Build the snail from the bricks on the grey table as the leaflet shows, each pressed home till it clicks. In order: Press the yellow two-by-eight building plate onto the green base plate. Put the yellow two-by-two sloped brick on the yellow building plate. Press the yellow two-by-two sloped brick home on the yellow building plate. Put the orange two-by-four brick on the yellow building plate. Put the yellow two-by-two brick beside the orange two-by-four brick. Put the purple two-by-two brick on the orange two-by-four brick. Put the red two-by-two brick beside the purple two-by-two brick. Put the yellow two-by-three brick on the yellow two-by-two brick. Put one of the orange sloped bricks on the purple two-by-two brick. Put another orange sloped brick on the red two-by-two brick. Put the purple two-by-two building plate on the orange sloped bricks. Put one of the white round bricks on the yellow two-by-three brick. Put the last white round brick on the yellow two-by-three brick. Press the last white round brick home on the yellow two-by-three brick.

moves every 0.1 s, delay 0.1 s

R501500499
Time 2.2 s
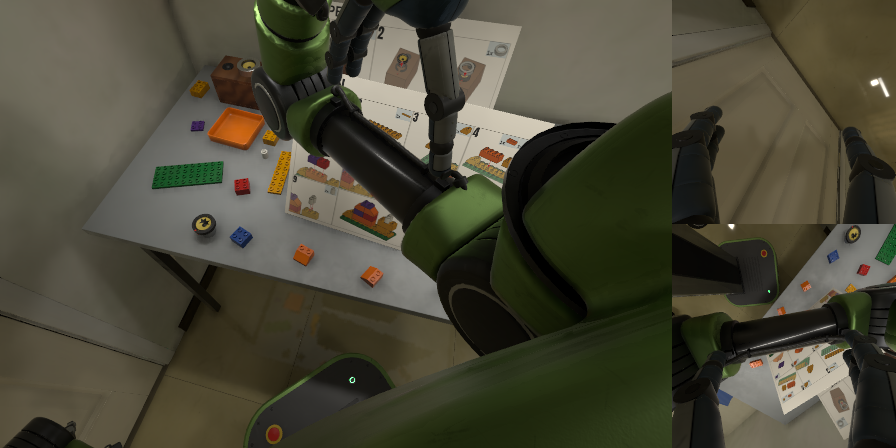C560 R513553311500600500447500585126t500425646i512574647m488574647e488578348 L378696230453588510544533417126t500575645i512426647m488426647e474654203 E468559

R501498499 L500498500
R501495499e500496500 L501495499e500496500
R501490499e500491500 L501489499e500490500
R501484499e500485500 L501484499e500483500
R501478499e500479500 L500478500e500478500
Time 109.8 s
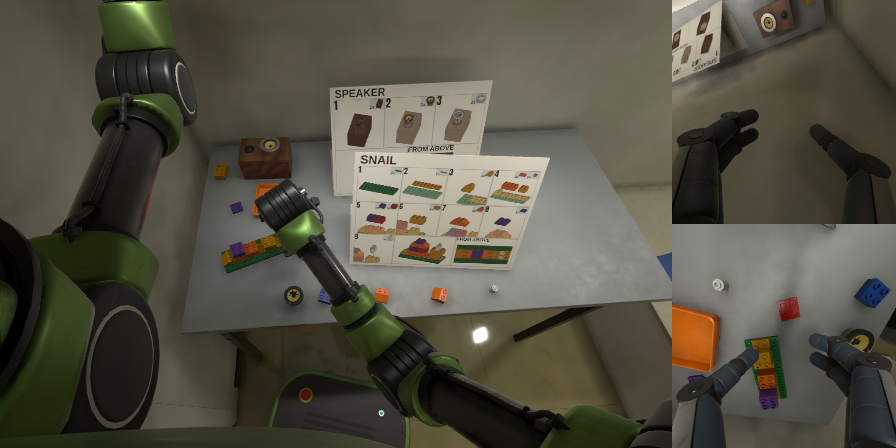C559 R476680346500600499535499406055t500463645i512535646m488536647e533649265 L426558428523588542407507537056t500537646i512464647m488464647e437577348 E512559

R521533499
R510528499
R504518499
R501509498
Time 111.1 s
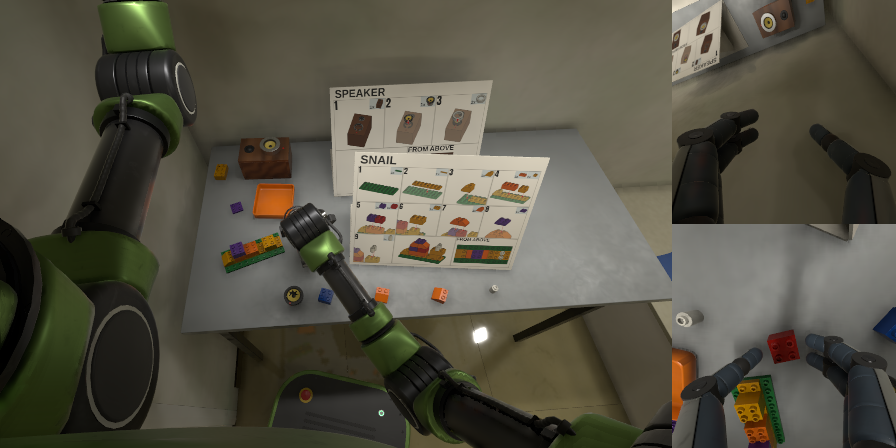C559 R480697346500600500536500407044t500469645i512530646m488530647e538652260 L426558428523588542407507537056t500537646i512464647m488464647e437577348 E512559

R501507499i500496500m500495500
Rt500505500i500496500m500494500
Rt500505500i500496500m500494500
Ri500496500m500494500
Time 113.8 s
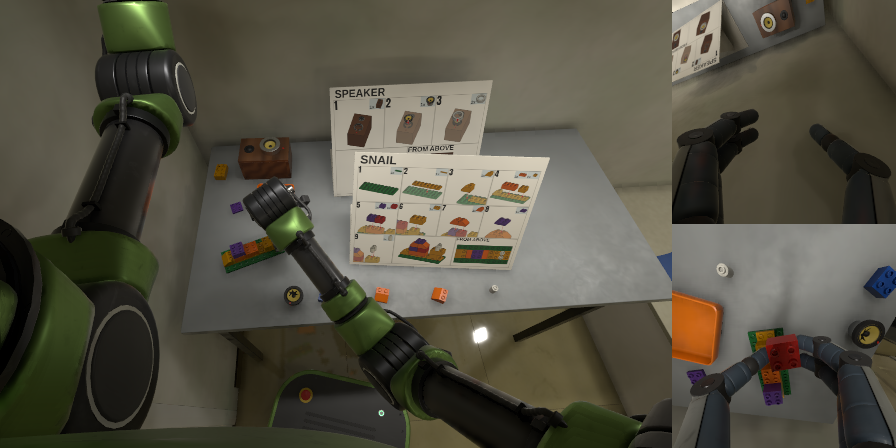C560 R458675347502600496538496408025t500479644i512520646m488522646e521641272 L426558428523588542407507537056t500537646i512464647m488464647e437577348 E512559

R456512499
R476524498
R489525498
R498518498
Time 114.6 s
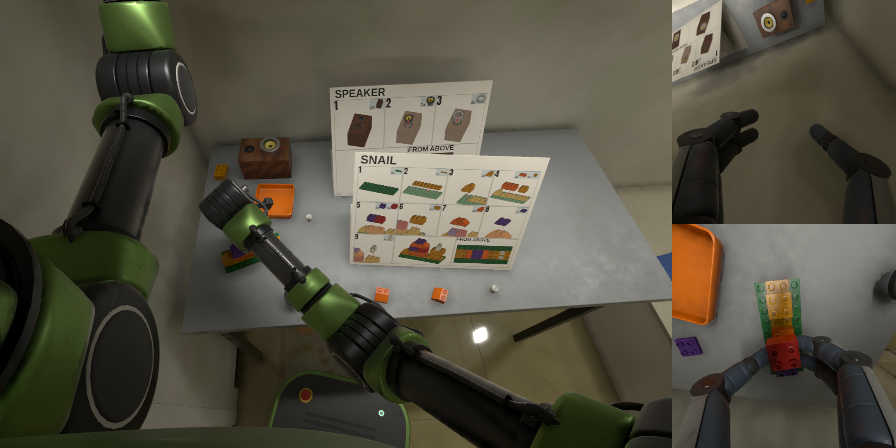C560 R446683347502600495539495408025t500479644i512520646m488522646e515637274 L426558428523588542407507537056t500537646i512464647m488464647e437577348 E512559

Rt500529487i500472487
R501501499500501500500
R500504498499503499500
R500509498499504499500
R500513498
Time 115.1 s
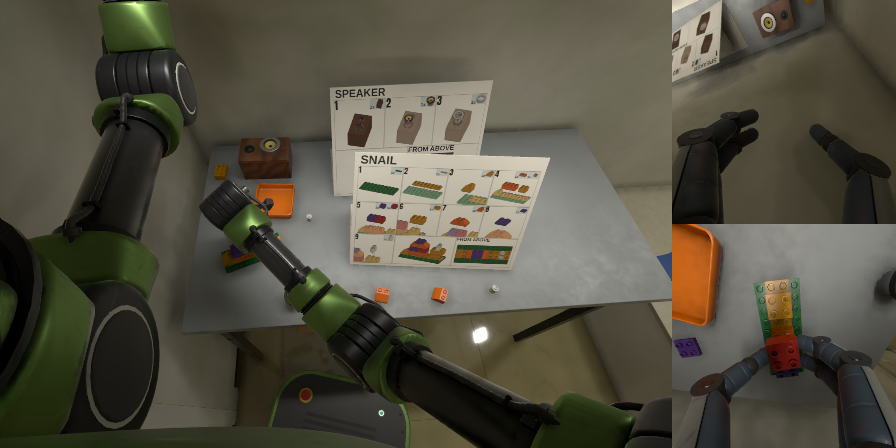C559 R446684347502600495537494407025t500478644i512520646m488521646e514636274 L426558428523588542407507537056t500537646i512464647m488464647e437577348 E512559

R499514498
R499511498
R498507498
R499504498
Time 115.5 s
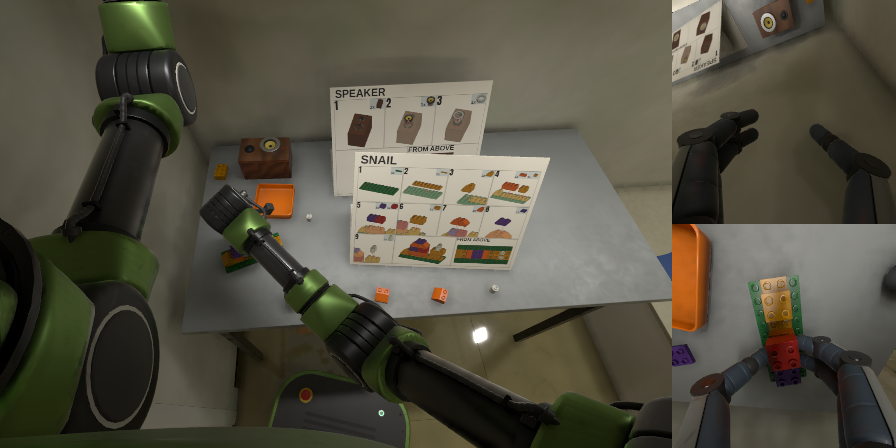C560 R446688347503600494535494407025t500478644i512520646m488521646e514636274 L426558428523588542407507537056t500537646i512464647m488464647e437577348 E512559

hold
R500501499
R501501499
R501502499
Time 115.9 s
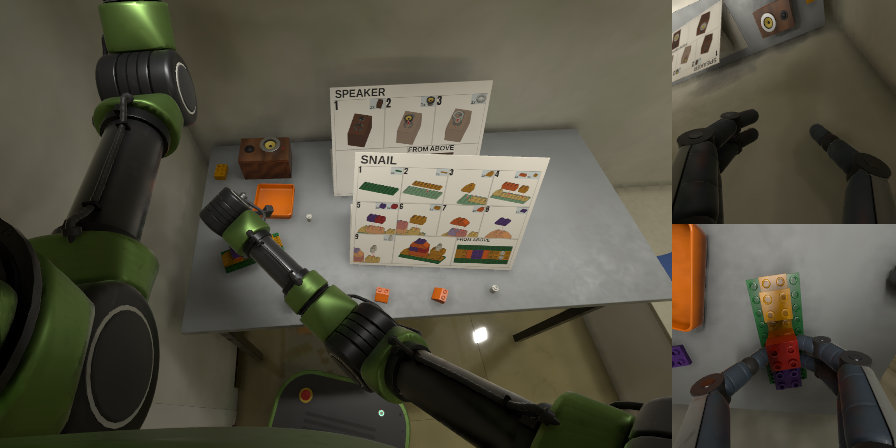C559 R446689347503600494535494407025t500478644i512520646m488521646e514636274 L426558428523588542407507537056t500537646i512464647m488464647e437577348 E512559

R501503499
R501505499
R501507499
R501508499
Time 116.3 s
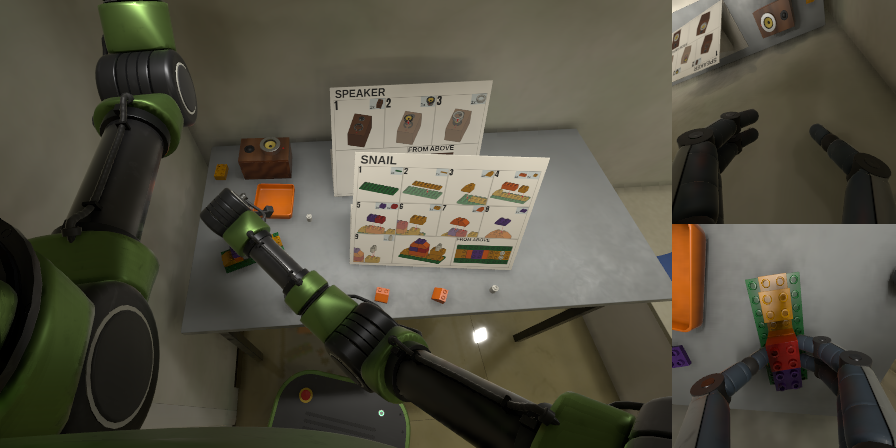C559 R445690347502600495535494406025t500478644i512520646m488521646e514636275 L426558428523588542407507537056t500537646i512464647m488464647e437577348 E512559

R501509498
R501509499
R501509498
hold
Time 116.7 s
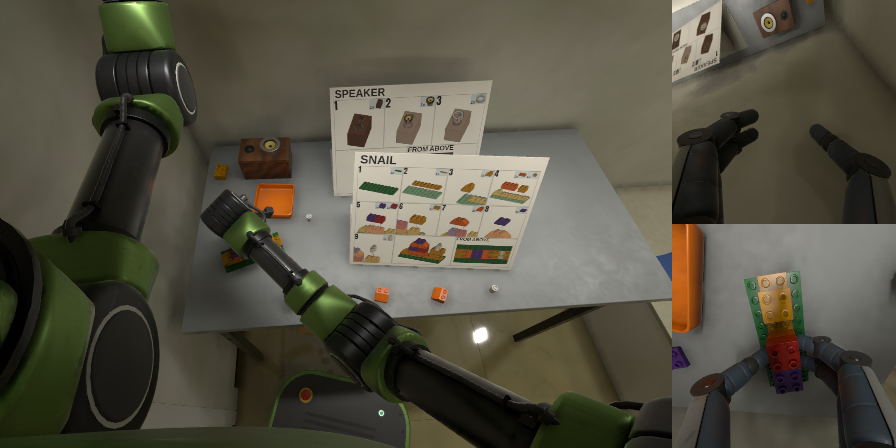C559 R445690347502600495535494406025t500479644i512520646m488521646e513636275 L426558428523588542407507537056t500537646i512464647m488464647e437577348 E512559

Rt500530485i500474489m500474490
hold
hold
hold
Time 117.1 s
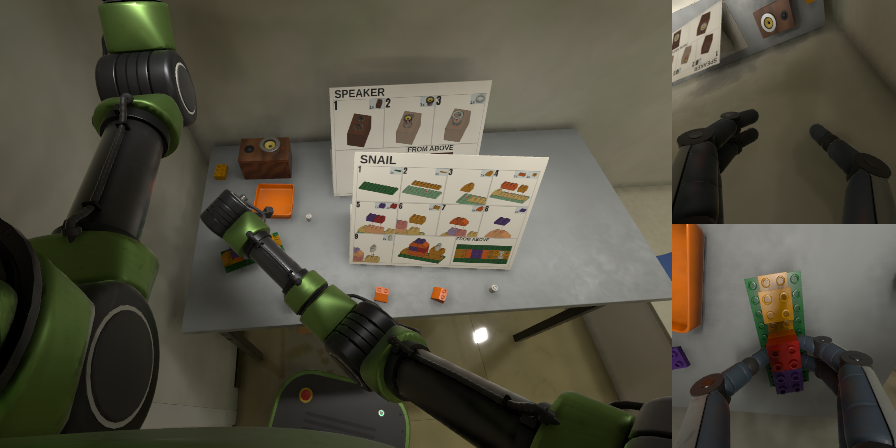C559 R445691347502600495535494406025t500479643i512520646m488522646e513636275 L425558429523588542407507537056t500537646i512464647m488464647e436577348 E512559

hold
R502504498t500516494i500486496m500486496 Lt500497500i500502500m500502500
R502500498t500501500i500499500m500499500 Lt500487497i500510498m500510498
R502497498t500499500i500501500m500501500 Lt500496499i500503499m500503499
R502494498t500498500i500502500m500502500 L501501498t500487497i500511498m500511498
R503483498t500497500i500503500m500503500 L501511497497499501500t500504502i500498501m500498501
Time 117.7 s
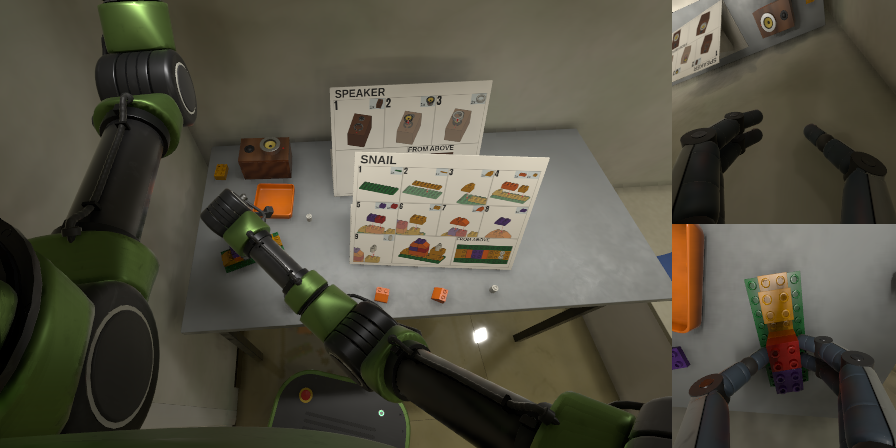C559 R445690347503600494535494407029t500477644i512522647m488524646e514636274 L426558428523588541407507537043t500529644i512470646m488470646e437577348 E512559

R506470498499501500500t500492501i500510500m500508500 L500526496494497501500
R521461497498504499500t500486501i500513500m500512500 L498545495489495502500t500507502
R539460495495507497500t500489501m500510500 L497561495486494503500
R559464492494510496500 L495573494484493505500
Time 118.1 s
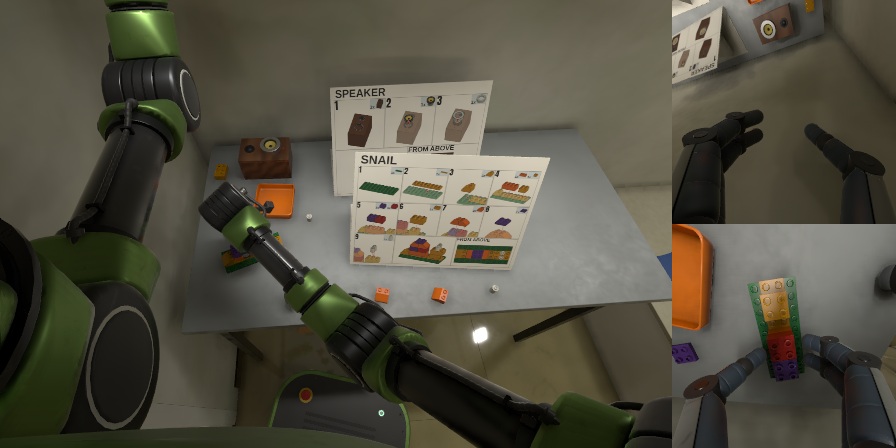C559 R451680346503600492532492406052t500465645i512534647m488534646e516637274 L425570427520592534406509532047t500533646i512468647m488469647e438583347 E512559

R572469489493512496500t500498501m500502500 L495580493483492506500
R580473486493513497500 L495584491483492507500
R584475485494514497500 L496585490484492507500
R585477485496515498500 L495586489485493508500
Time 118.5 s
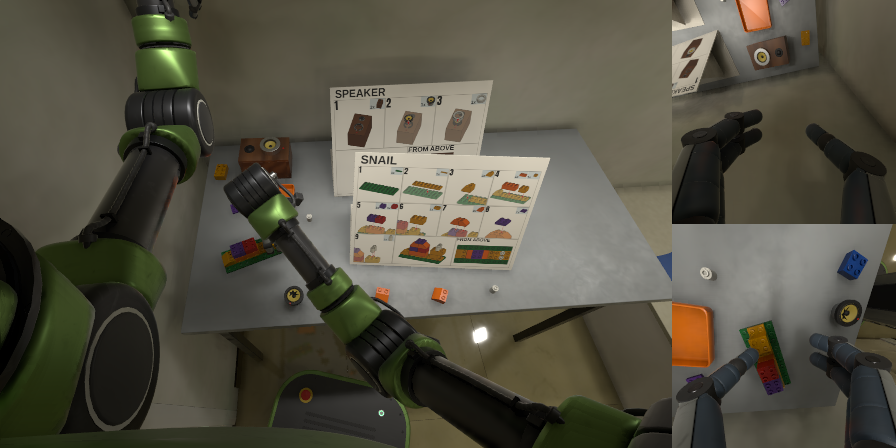C560 R471671343504599486520485403056t500463646i512536647m488536646e526644271 L423593425513597520403508524048t500533646i512468647m488468647e441595344 E512559

R585478485497516498500 L495586489487494508500
R585480486499517499500 L494587488488495509500
R586480487500517499500 L494587488490496510500
R587482487501518499500 L494587487491497511500
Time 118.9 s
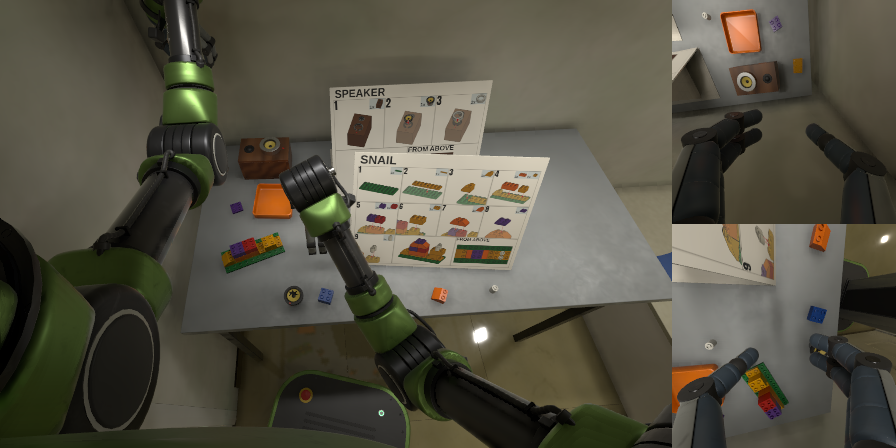C559 R501664339502599483501483401056t500463646i512536647m488536646e538650267 L420625421502600504401501515048t500533646i512468647m488468647e443607339 E512559

R587483487501519499500 L494586487493498511500
R587485487502521499500 L492585487495498509500
R587485488503522499500 L489585486498498506500
R587486488503524499500 L486585486500495500500
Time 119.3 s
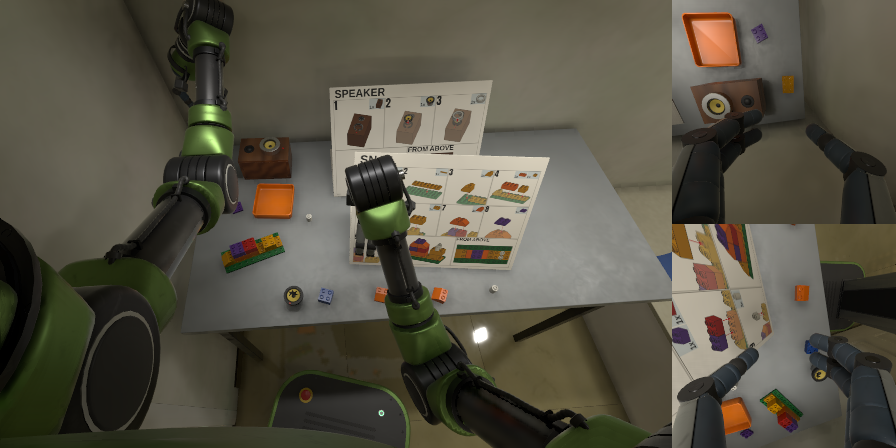C559 R524659336499599485482485403056t500463646i512536647m488536646e548653261 L418650418492600497401493514048t500533646i512468647m488468647e445618333 E512559

R587486488503525499500 L484584486503492495500
R587487487504526499500 L485577487504491493500
R587487487504527498500 L489567489504492493500
R588486486505528498500 L493551493
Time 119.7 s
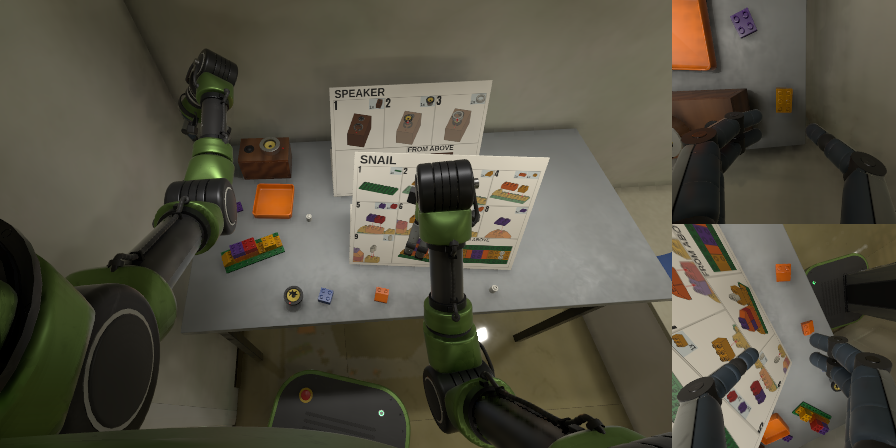C559 R555654332495599491453489412056t500463646i512536647m488536646e556655258 L412679414497600499400498505048t500533646i512468647m488468647e442624328 E512559

R588486486505529497500 L497537496502497497500
R587486485506529497500 L499521498
R587486484506529497500
R587485483507529496500
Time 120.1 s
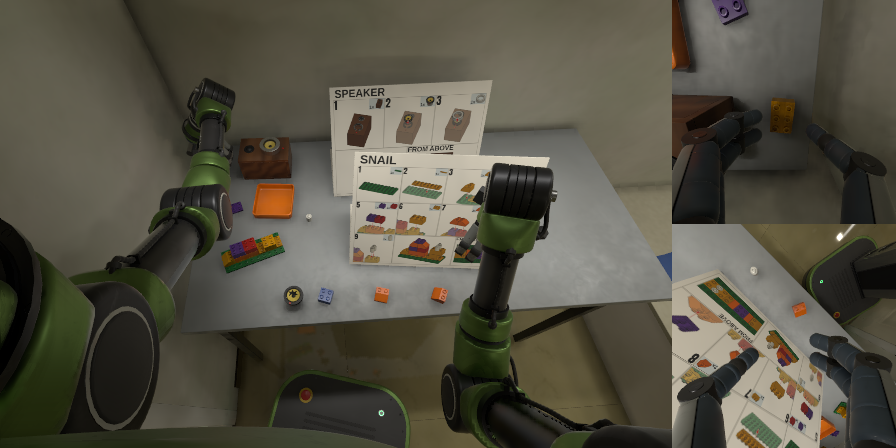C559 R582650328495600498428495431056t500463646i512536647m488536646e562655257 L412689413500600500400500502048t500533646i512468647m488468647e440625327 E512559

R586485483508529495500 L501500498
R586485482509528495500
R586485482509527494500
R586484481510525493500
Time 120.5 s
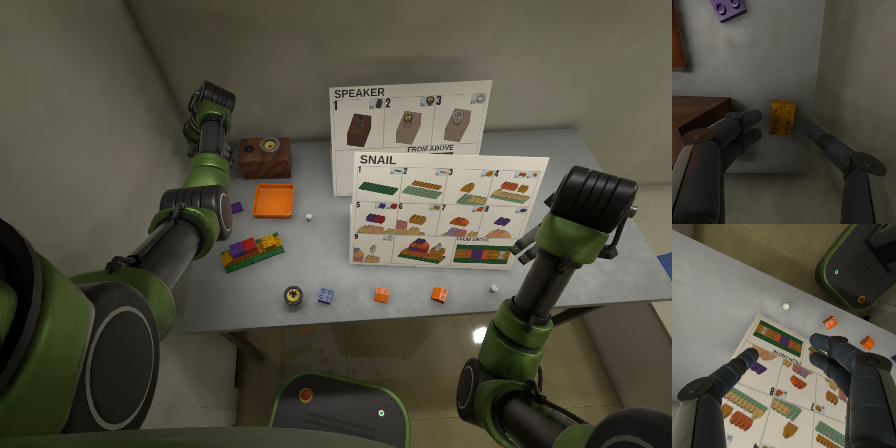C559 R606646324499600507412503453056t500463646i512536647m488536646e570654258 L412689413500600500400500502048t500533646i512468647m488468647e440625327 E512559

R584484481510524493500
R577485482510521493500
R567487483509518493500
R552490487507513494500
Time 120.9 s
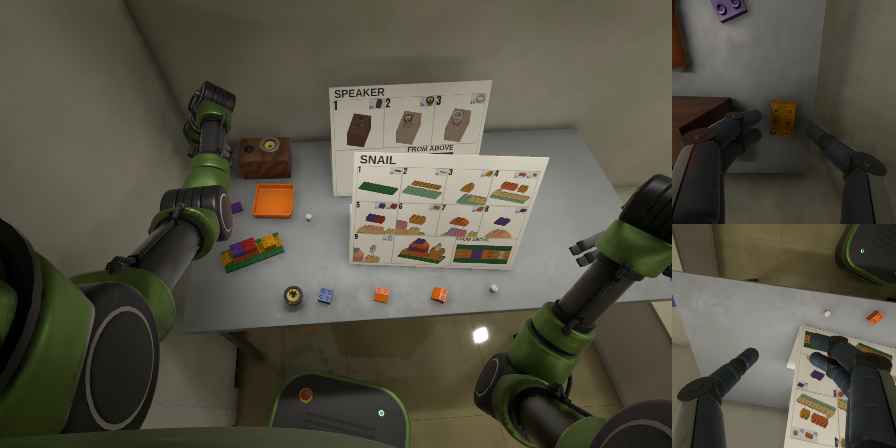C559 R632641319508598517403512477056t500463646i512536647m488536646e577653259 L412689413500600500400500502048t500533646i512468647m488468647e440625327 E512559

R538492490505509495500
R523495494503505497500
R511497496502503498500
hold
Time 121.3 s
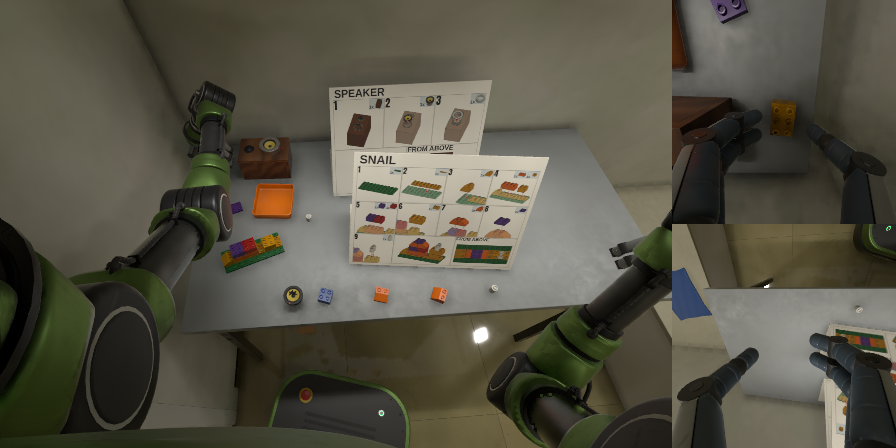C559 R644639316515597521402517488056t500463646i512536647m488536646e580652259 L412689413500600500400500502048t500533646i512468647m488468647e440625327 E512559

hold
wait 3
R500500499 L499499499
L499499500
R499500499
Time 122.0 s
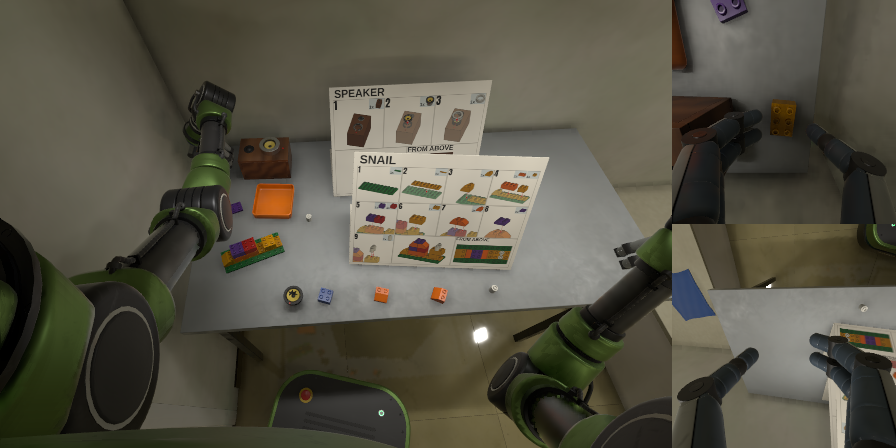C559 R644639316515596521402518489056t500463646i512536647m488536646e580652258 L411689413500600500400500502048t500533646i512468647m488468647e440625327 E512559

hold
hold
hold
L501510498
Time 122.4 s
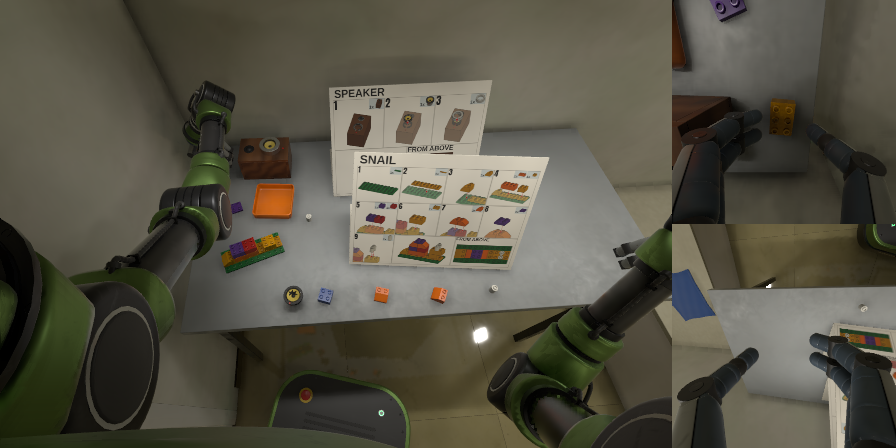C559 R644639316515596521402518489056t500463646i512536647m488536646e580652258 L411689414500600500400500502048t500533646i512468647m488468647e440624327 E512559

L502521497
L502526497
L501523497
L500514498
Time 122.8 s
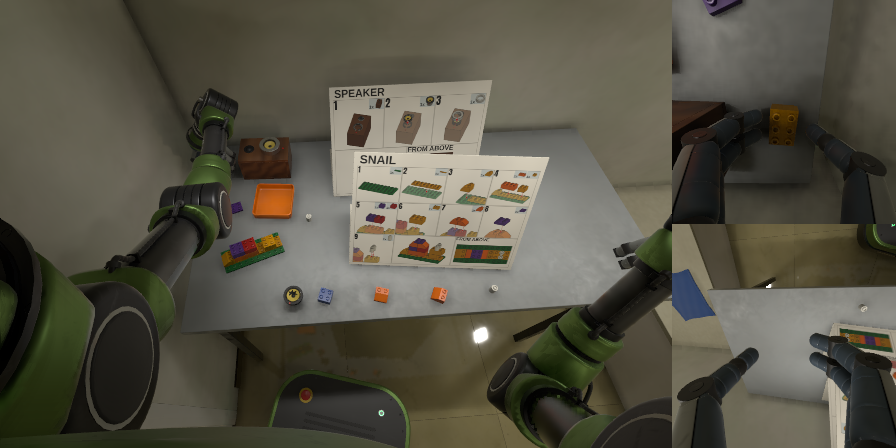C559 R644639316515596521402518489056t500463646i512536647m488536646e580652258 L412696413500600500400500502048t500533646i512468647m488468647e440624328 E512559

hold
hold
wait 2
Lt500495500i500505500m500505500
hold
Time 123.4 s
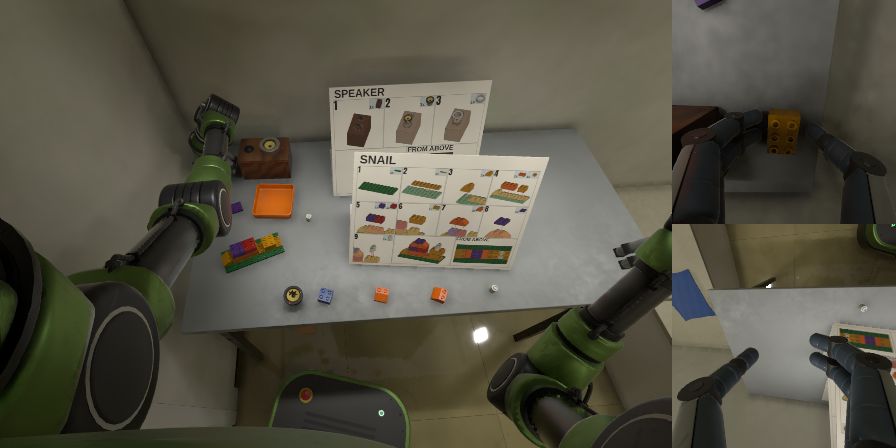C559 R644639316515596521402518489056t500463646i512536647m488536646e580652258 L412698413500600500400500502046t500532646i512469647m488469647e440623328 E512559

L500499499t500495500i500505500m500505500
Lt500494500i500505500m500505500
Lt500494500i500505500m500505500
Lt500494500i500505500m500505500
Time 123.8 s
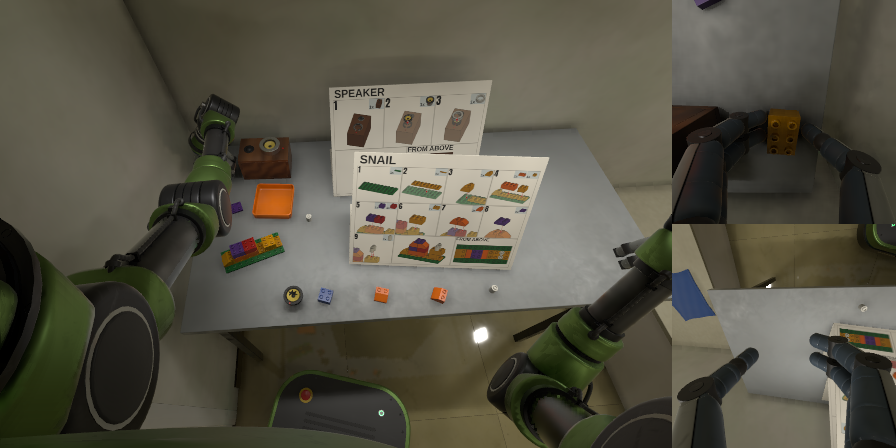C559 R644639316515596521402518489056t500463646i512536647m488536646e580652258 L412698413500600500400500502035t500526646i512474647m488475647e440623329 E512559

Lt500494500i500505500m500505500
Lt500499500i500502500m500502500
Lt500487495i500510497m500510497
Lt500475488i500519493m500519493
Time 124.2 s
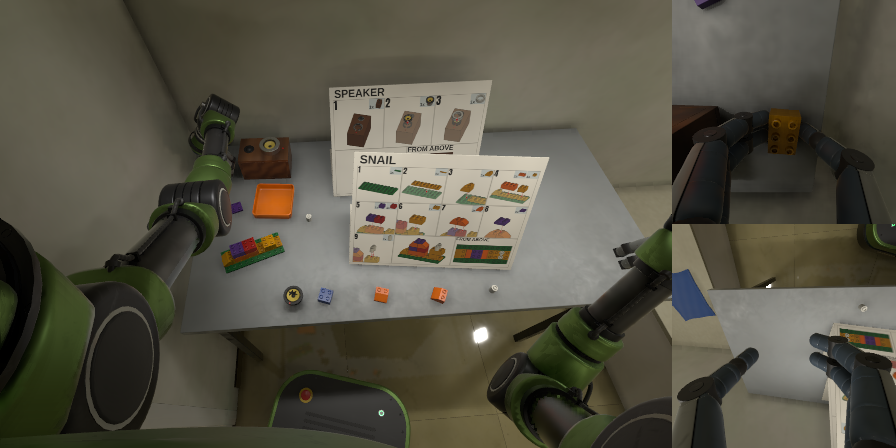C559 R644639316515596521402518489056t500463646i512536647m488536646e580652258 L412698413500600500400500502028t500522646i512477647m488478647e440623329 E512559

Lt500466481i500527488m500527488
Lt500468483
L500493498i500528488m500528488
L500481498499502501500
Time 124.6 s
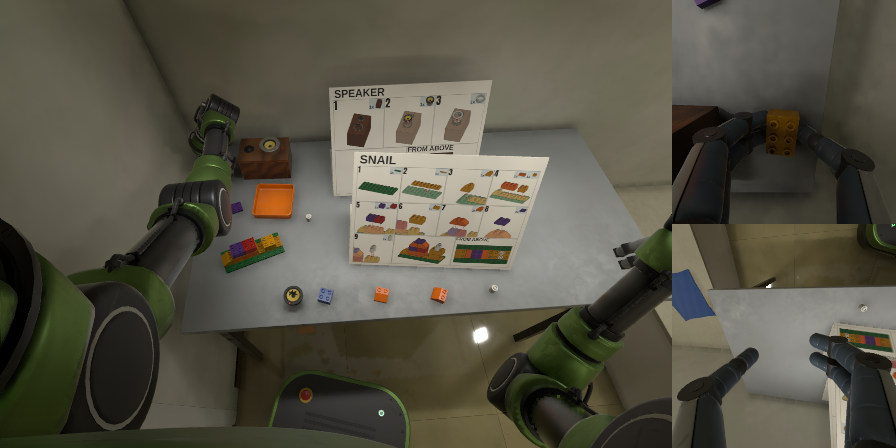C559 R644639316515596521402518489056t500463646i512536647m488536646e580652258 L412698413500600500400500502025t500519644i512477647m488478647e440623328 E512559

L499475494497509503500
L498478488495520505500
L498486479492530508500
L499493471490538511500
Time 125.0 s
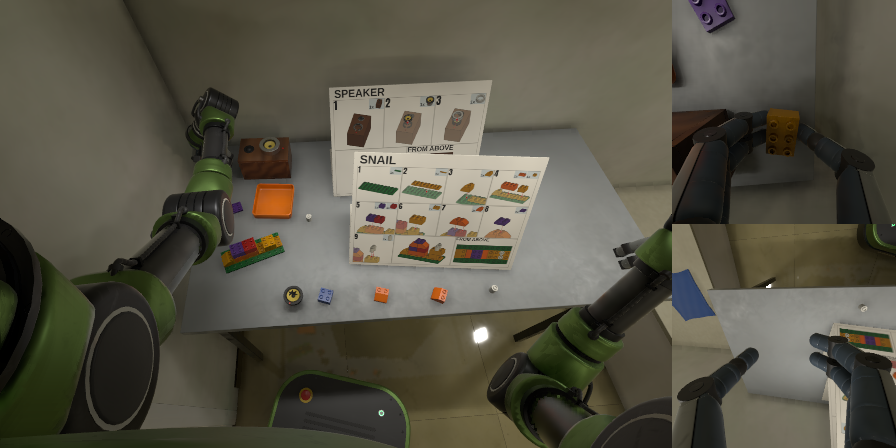C559 R644639316515596521402518489056t500463646i512536647m488536646e580652258 L411691409494600495403495524025t500519644i512477647m488478647e441629323 E512559

L507493462490539511500
L520489453490535508500
L533484446492528502500t500470485
L543480442495522496500
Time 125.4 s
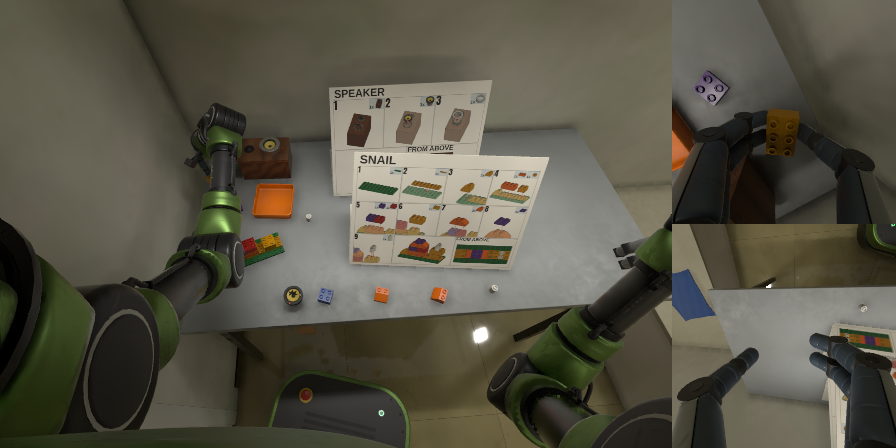C559 R644639316515596521402518489056t500463646i512536647m488536646e580652258 L416688397483598490418492556025t500519644i512478647m488478647e446643307 E512559

L549479441497518492500
L552480440499518490500
L553482440499518490500
L554484440499520491500
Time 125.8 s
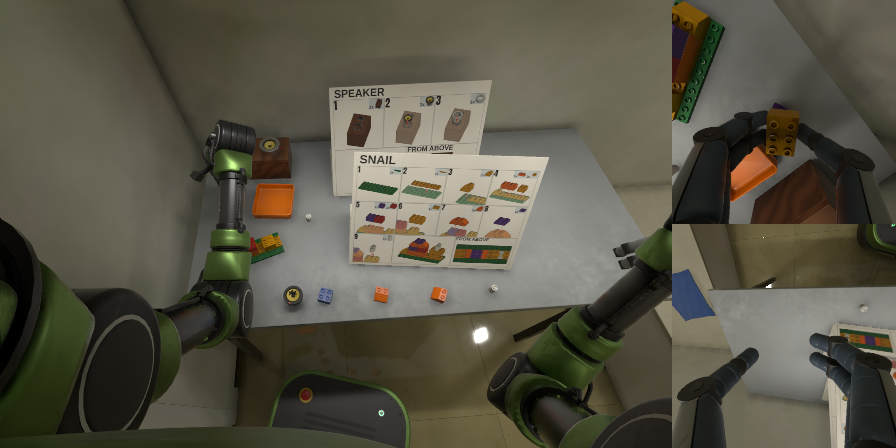C559 R644639316515596521402518489056t500463646i512536647m488536646e580652259 L434681377490599492433500574025t500519644i512478647m488478647e450653288 E512559

L555487440500521491500
L555491440500523491500
L550500445501522491500
L541513455501518491500
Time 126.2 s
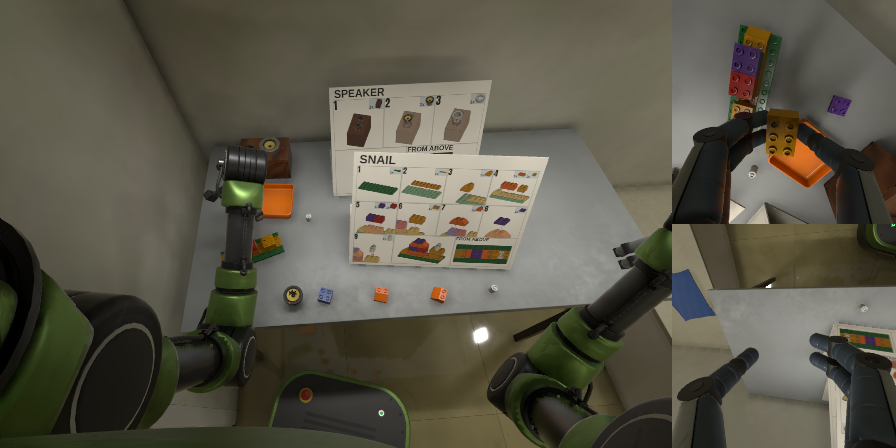C559 R644639316515596521402518489056t500463646i512536647m488536646e580652259 L449678361496600494450503587025t500519644i512478647m488478647e451657270 E512559

L528523469501512493500
L516527482501507495500
L507522492
L502514497
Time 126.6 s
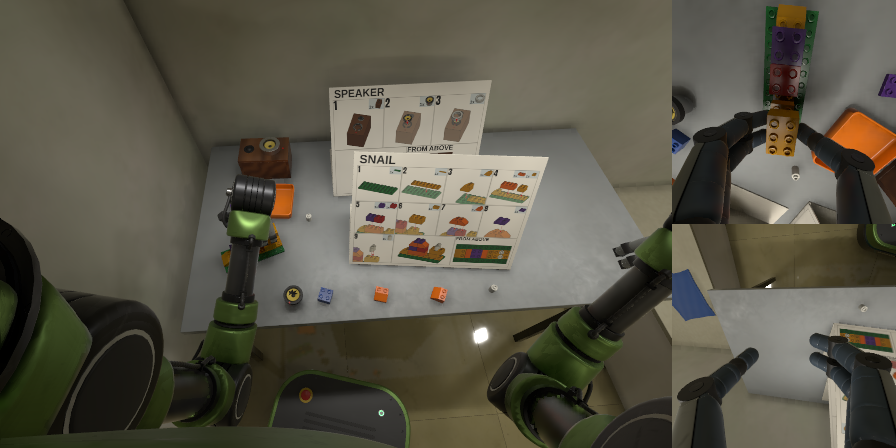C559 R644639316515596521402518489056t500463646i512536647m488536646e580652259 L456686353501600495461505592025t500519644i512478647m488478647e450658259 E512559

hold
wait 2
Lt500471486i500529487m500529487
hold
hold
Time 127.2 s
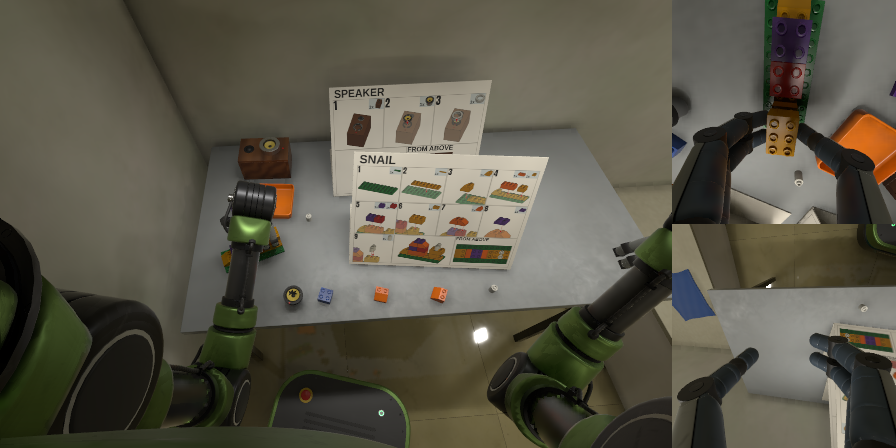C559 R644639316515596521402518489056t500463646i512536647m488536646e580652259 L456688353502600495461505592025t500520644i512478647m488478646e450658258 E512559

hold
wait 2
L499502500500499500500
L500503500500498499500
L500504500
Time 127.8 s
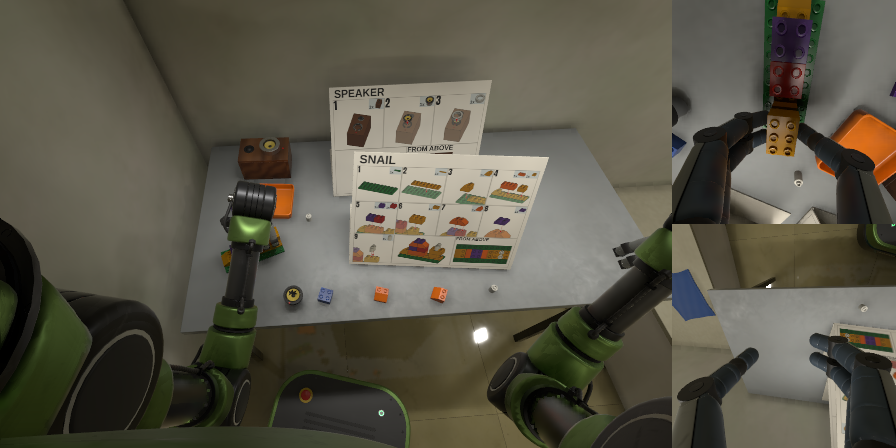C559 R644639316515596521402518489056t500463646i512536647m488536646e580652259 L457688353502600495460505591025t500520644i512478646m488478646e450658258 E512559

L500504499
hold
L499503499
L499502499
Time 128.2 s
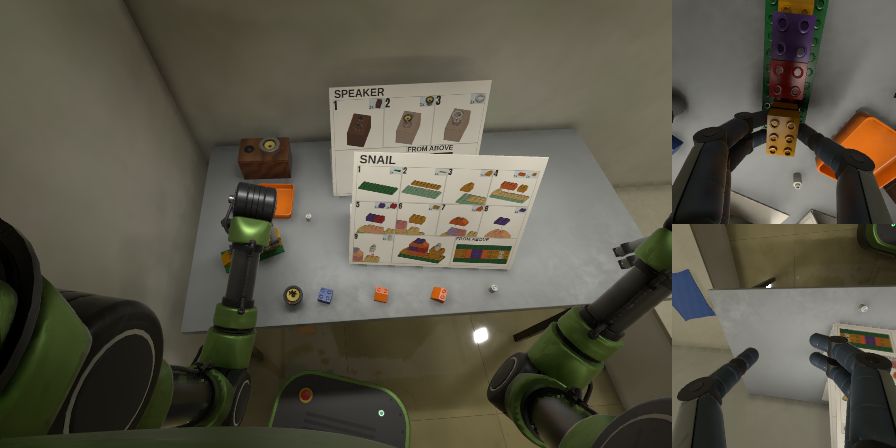C559 R644639316515596521402518489056t500463646i512536647m488536646e580652259 L457689353503600495459505591025t500520644i512478646m488478646e450658258 E512559

L499503499
L499505499
L499507499
L499509499
L499511499
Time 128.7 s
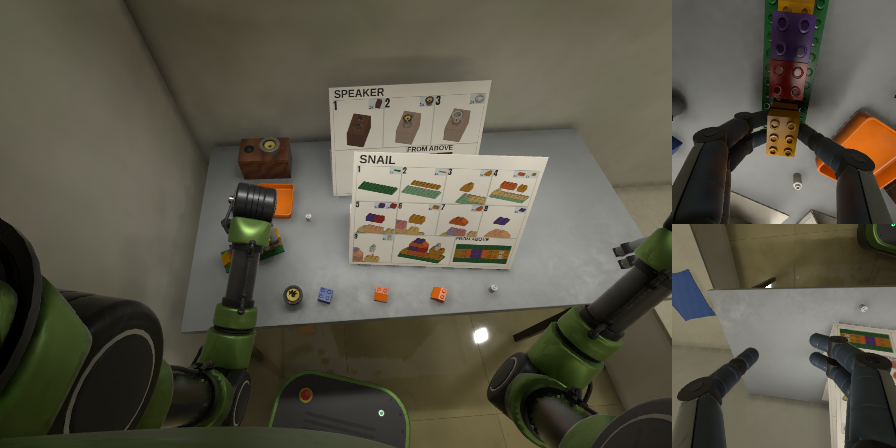C559 R644639317515596521402518489056t500463646i512536647m488536646e580652259 L456690353503600496459505591025t500520644i512478646m488478646e450658258 E512559

L499511499
R499499500 L500510499
hold
Lt500469483i500527489m500527489
